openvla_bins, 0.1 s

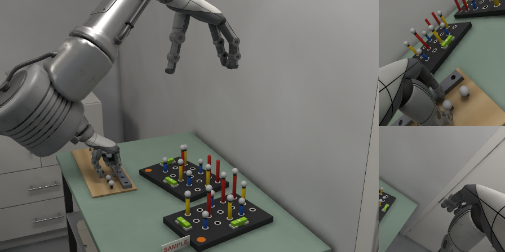R 18 -120 960, 0 93 36, 92 -14 37, 104, tips 9 -10 133, 25 112 135, 7 113 135, -11 113 131. L -274 161 1684, 0 94 35, -97 9 -24, 15, tips 15 -29 134, 16 -72 136, 7 -47 80, -11 -43 71. Base. Camera 792, 0 -93 -36

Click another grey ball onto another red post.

128 128 128 128 128 128 255 128 128 128 128 128 128 128 128 128 128 128 128 128 129 128 128 128 128 35 128 128 128 128 128 128 128 128 128 128 128 128 128 128 128
